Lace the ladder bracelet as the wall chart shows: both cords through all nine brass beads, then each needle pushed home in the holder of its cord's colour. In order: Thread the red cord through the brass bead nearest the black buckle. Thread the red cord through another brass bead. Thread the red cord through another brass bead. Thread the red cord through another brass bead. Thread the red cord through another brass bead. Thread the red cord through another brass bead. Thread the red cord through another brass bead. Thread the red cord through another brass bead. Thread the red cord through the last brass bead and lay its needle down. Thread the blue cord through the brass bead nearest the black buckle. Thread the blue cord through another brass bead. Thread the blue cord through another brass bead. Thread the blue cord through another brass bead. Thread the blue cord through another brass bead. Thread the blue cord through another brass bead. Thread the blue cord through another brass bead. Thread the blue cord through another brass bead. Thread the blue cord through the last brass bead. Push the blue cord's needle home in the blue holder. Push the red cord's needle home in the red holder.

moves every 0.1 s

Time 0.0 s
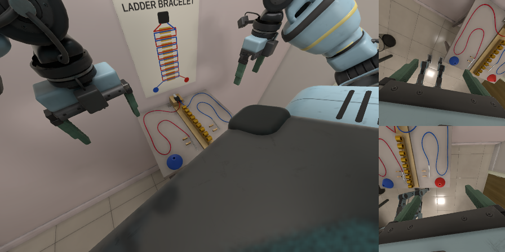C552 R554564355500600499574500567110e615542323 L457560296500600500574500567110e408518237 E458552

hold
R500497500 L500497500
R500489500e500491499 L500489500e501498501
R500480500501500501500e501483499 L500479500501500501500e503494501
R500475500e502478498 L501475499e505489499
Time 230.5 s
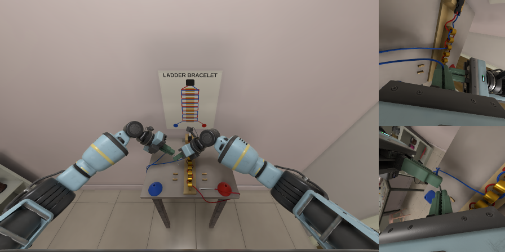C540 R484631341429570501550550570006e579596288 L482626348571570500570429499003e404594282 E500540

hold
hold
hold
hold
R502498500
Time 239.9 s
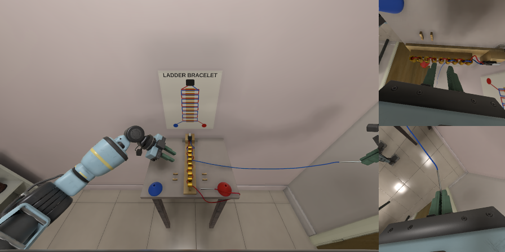C540 R682613324495600507548496588003e639559258 L484629344571571499513488598026e402596279 E500540

R482501499498503501500
R470502498497505502500
R457503498496507503500
R446503497495509503500
R440504497494510504500
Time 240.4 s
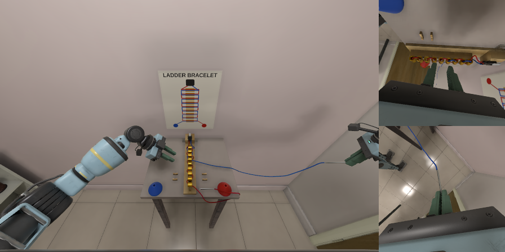C540 R663614323492600502557503582003e642560249 L484629344571571499513488598026e402596280 E500540

R438504497494511504500e502501494
R437504498493511504500e500500499
R437504498493510505500
R437504498494510505500
R437503498494511504500
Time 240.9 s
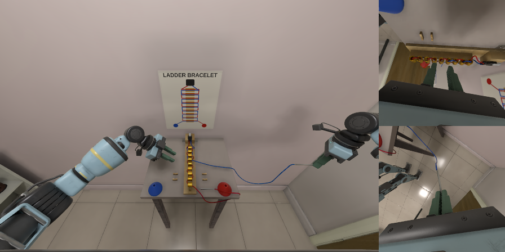C540 R629617322485599493572516568003e642562249 L484629343571571499513488598026e402596279 E500540

R437504498494511504500
R437505498494510504500 L500500500
R437504498494510504500 L501500500
R438503498494511504500 L502499499501501500500
R438504498494511505500e486513520 L505499498502502499500
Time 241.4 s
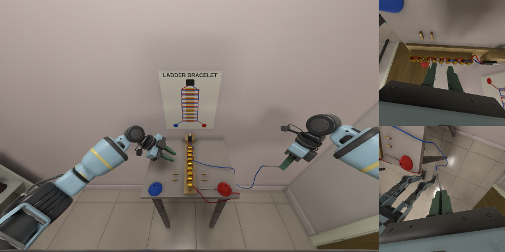C540 R595619321476596486582528550003e637569257 L484628343571571499514487598026e402596279 E500540

R438504500494511506500 L511498497504504499500
R437504502495513508500 L518497496507507500500
R436506504496515512500 L524495494510510500500
R436506507496516515500 L529494492512512500500
R437506510497517517500 L530494492513512500500
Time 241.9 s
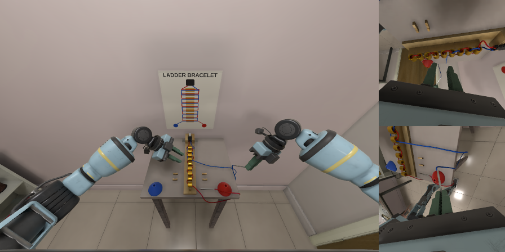C540 R560621322456588485585547525003e627579267 L495626341571570499528473592026e407597281 E500540

R438506511498518518500 L531494492513512500500e513499507
R442507511499517517500 L531495491512512500500e514498508
R448507510499514514500 L531495492512512499500
R458508508500510510500e484516505 L528498493510511499500
R467508507500506506500 L525502495508508500500
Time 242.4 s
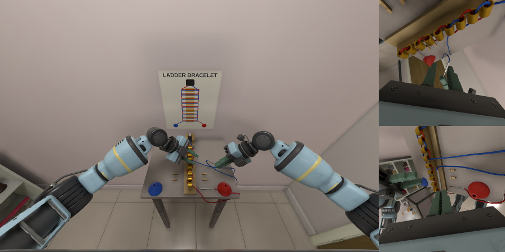C540 R530625327431573498573569501003e617591269 L511624336571570499546454575026e415597285 E500540

R478507504 L522507496505505500500
R486505502 L518509498503503500500
R493504501 L514511499
R497502501 L510510500
L507508500
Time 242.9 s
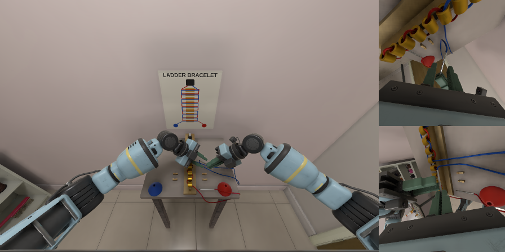C540 R523627328430571500571570500003e613594272 L520629335571570499550450570026e422598286 E500540

R499500500 L504504500
hold
hold
L500500500
R501500500500501500500
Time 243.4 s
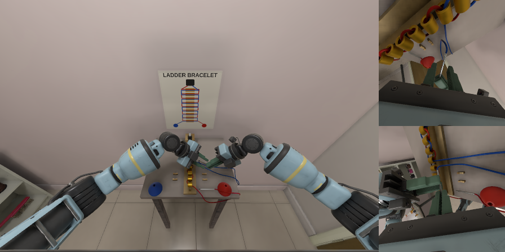C540 R522627328430571500571570500003e612594272 L521630335571570499550450570026e423599286 E500540

hold
hold
hold
L500500500500500500474
hold
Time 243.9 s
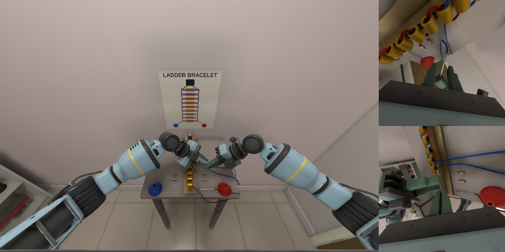C540 R522627328430571500571570499003e613594271 L521630335571570499550450570023e423599286 E500540

hold
hold
hold
hold
hold
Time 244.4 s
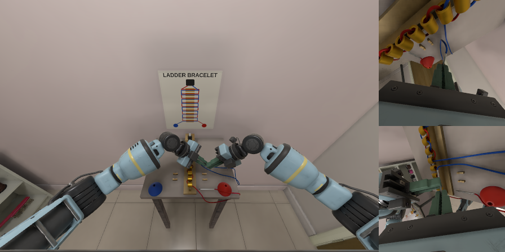C540 R522627328430571500571570499003e613594271 L521630335571570499550450570003e423599286 E500540

hold
R500500500500500500521
hold
hold
hold
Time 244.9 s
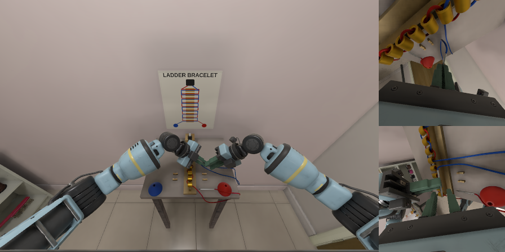C540 R522627328430571500571570499024e613594271 L521630335571570499550450570003e423599286 E500540

hold
R502497500
R506494500 L500500500500499500500
R508492505500500501500 L500500500507506500500
R507493512 L500500500517516500500
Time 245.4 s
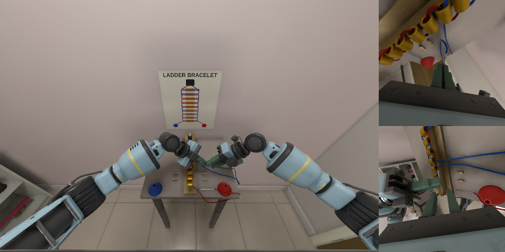C540 R524625329430571500571570499024e614593271 L521630335571570500553447566003e423599286 E500540

R504496517 L500500501526526500500
R501498520 L500500500533533500500
R500500518 L499500500536535500500
R499501516 L499500500537537500500
R496503510 L500500500536536500500e497492505
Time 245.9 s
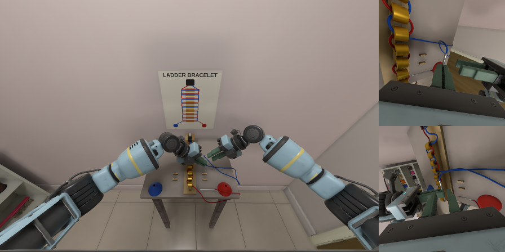C540 R525624339429571500571571499024e609592276 L521630335571570500570429489003e421597287 E500540

R495506504 L500500500535535500500
R494506501 L500500500529529500500
R495505500 L500501500521521500500
R497503500 L500500500512512500500
L499500500505505500500
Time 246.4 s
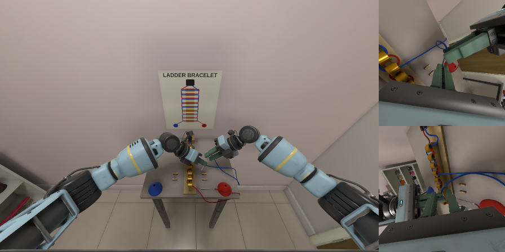C540 R523627340429571500571571499024e607593277 L521630335571570500550449430003e420595288 E500540

hold
L500500500
R500500499500500500476
hold
R500500500
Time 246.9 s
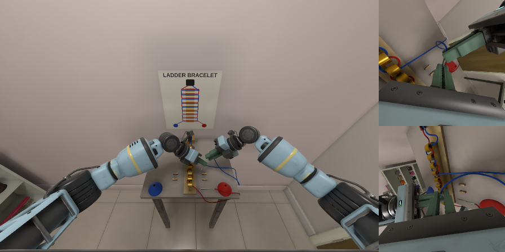C540 R523627340429571500571571499005e607593277 L521630335571570500549450429003e420595288 E500540

hold
hold
hold
L500500500500500500523
hold
hold
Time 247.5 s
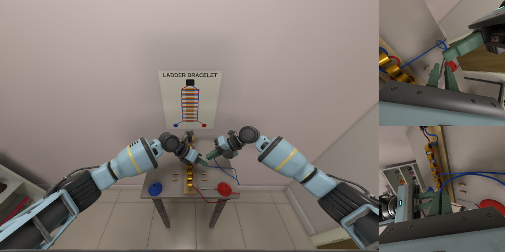C540 R523627340429571500571571499003e607593277 L521630335571570500549450429022e420595288 E500540

hold
hold
L499499500
L496496500
R500502500497503500500 L491494501502502500500
R501503500493506500500 L485493503504504500500
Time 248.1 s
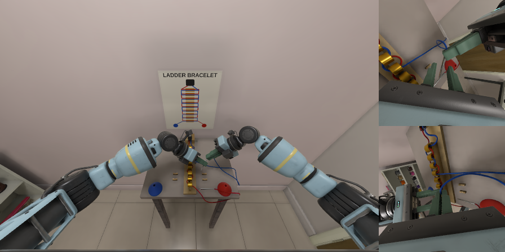C540 R523627340429571500571571497003e607593277 L519628335571570500549451428026e418594288 E500540

R502505500489511500500 L479495505508508500500
R503506500484516500500 L472497507512513500500
R504508501480520500500 L469501508516516500500
R504509501478522499500 L469506510518518500500
R503510501476524499500 L472512509518518500500
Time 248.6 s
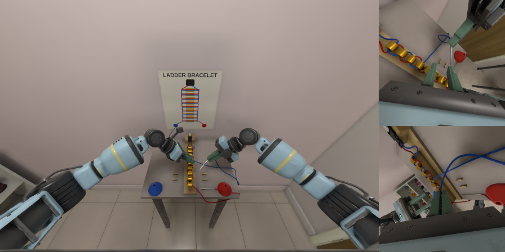C540 R525631340430571500564562454003e607594277 L505628339571570500529471409026e409592286 E500540

R503510501476524500500 L475515508516517500500
R502511501476524500500e499501500 L480518506514514500500
R501513502476524500500e498501501 L484521505511511500500
R500514502476524500500 L488521503509509500500
R500514501476524500500 L491517503507507500500
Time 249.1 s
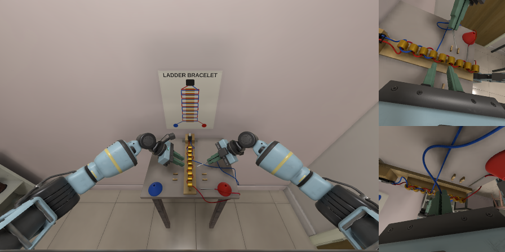C540 R525638341430571499532530410003e605595276 L494638342571570499505494400026e406595283 E500540

R500512501479521500500 L494512502505505500500
R500511501482518500500 L496508501503503500500
R499508501486514500500 L498504501502501500500
R500505501491510499500
R500503501495505499500
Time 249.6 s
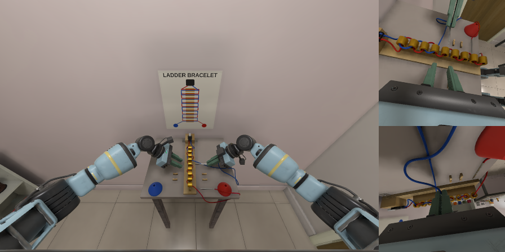C540 R525643341430571499502500400003e603597276 L492642343572570500500500400026e407596282 E500540

hold
hold
hold
R499499500 L501500500
R496499501 L503500500
R492500501 L504500499
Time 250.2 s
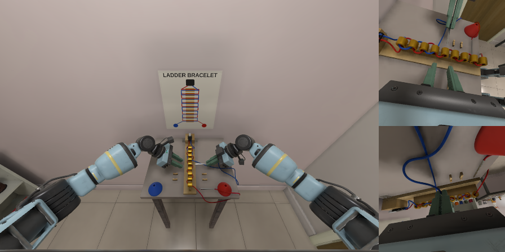C540 R524643341430572498501499400003e603597277 L493642343571570500500500400026e407596282 E500540

R489500501 L505500499500501500500
R485500501 L505500500
R482500500 L505500500
R482500500
R482499500
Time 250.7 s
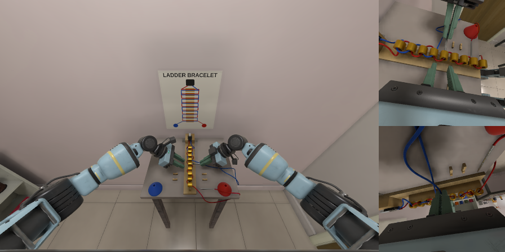C540 R515643342430572498501499400003e598598279 L495642343571570499499500400026e409596282 E500540

R482500500
R483500500
R488500500
R493500500
R497500500
